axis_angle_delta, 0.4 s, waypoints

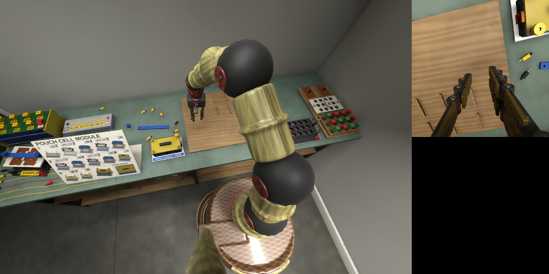R 573 186 155, 0 1 -100, 7 100 1, 33. Camera 41 188 942, 45 -4 -89, -9 -100 0

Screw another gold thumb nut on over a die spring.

position: 6.0 -10.6 -1.0; rotation: -0.01 -0.01 1.00 35.4
